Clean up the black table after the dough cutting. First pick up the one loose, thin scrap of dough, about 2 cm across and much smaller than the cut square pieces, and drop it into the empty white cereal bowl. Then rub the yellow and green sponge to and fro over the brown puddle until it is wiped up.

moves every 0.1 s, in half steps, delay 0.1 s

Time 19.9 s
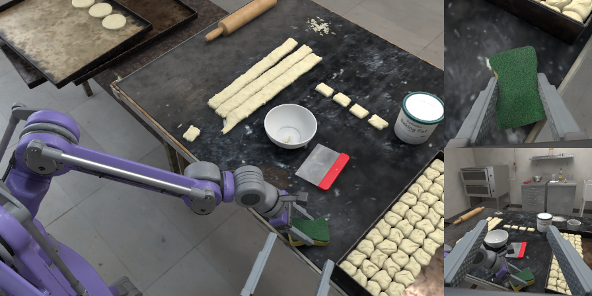C554 R526647311541507591590515458080e413632309 L548739360563577492487500401056e417646362

hold
hold
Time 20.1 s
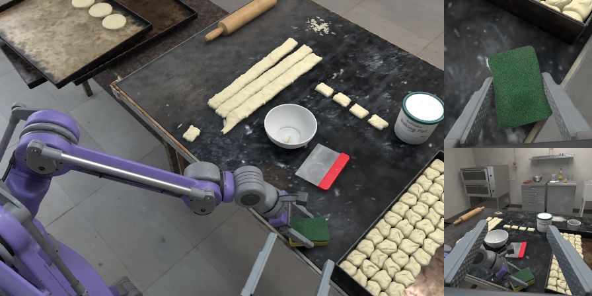C554 R526647311541507591590515458080e413632309 L548739360563577492487500401080e417646362

hold
hold
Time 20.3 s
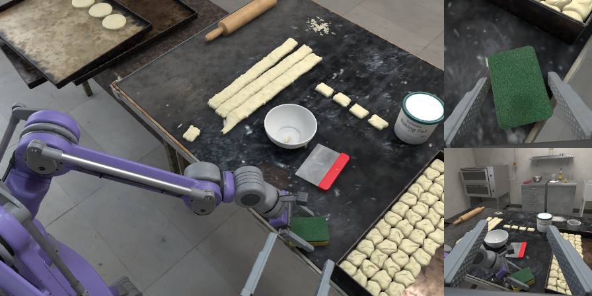C554 R526647311541507591590515458080e413632309 L548739360563577492487500401080e417646362

L502496501
L500478500
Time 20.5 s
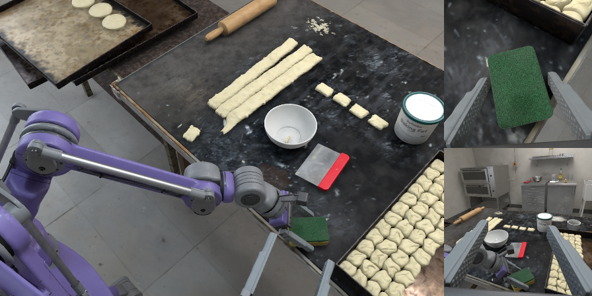C554 R526647311541507591590515458080e413632309 L548739360563577492487500401080e417646362

L496456500
L478438500
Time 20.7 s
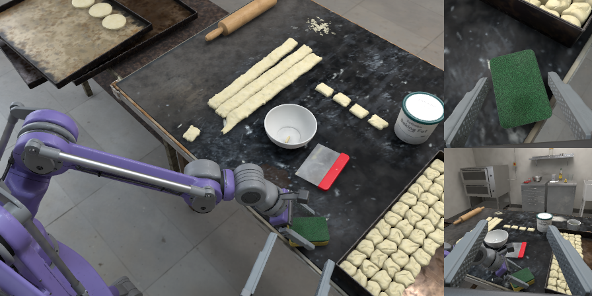C554 R526647311541507591590515458080e413632309 L548734360563577492487500401080e415644362

L460428500
L446424500
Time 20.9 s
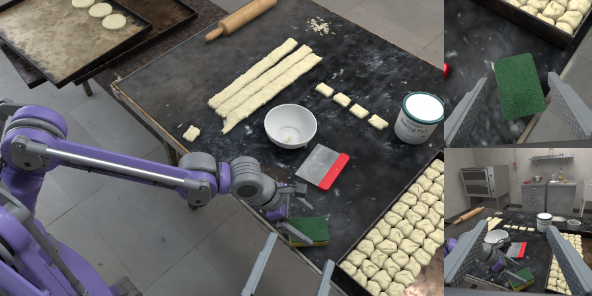C554 R526647311541507591590515459080e413632309 L544726360563577492487500401080e408640362

L442426501
L440428500
